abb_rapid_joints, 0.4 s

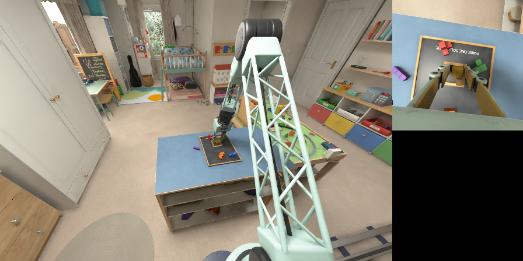R joints 12 51 105 16 10 -28, 867 -156 44, 26 0 -97, 0 -100 0, 52. Torso joints 154. Camera 65 193 816, 77 -15 -62, -19 -98 0
MoveAbsJ [11.7,50.5,105.0,16.4,10.2,-27.6], vmax, fine, tool0;
g_MoveTo 52.2;
Set_torso [154.2];

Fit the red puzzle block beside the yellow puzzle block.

MoveAbsJ [11.6,46.7,107.4,17.1,10.5,-26.0], vmax, fine, tool0;
